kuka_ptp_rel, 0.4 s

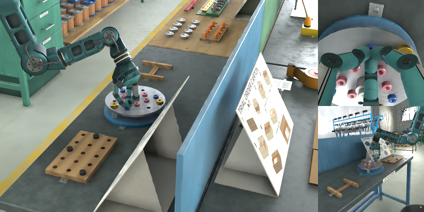R joints 14 10 101 -31 -84 -132, 447 -151 78, 0 0 -100, -40 92 0, 0, tips 0 -9 153, 7 4 154, -7 4 154. Torso joints 794. Base. Camera -131 -1537 940, 39 77 -50, 89 -45 1

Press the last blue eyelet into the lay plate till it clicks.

PTP_REL {A1 -0.10, A2 -0.93, A3 -2.35, A4 -0.23, A5 2.63, A6 1.70}
GRIP(0.0)
SET_thumb({thumb_x 0.0, thumb_y 2.0, thumb_z -2.0})
SET_index({index_x -5.6, index_y -2.5, index_z -2.9})
SET_middle({middle_x 5.7, middle_y -2.6, middle_z -2.9})
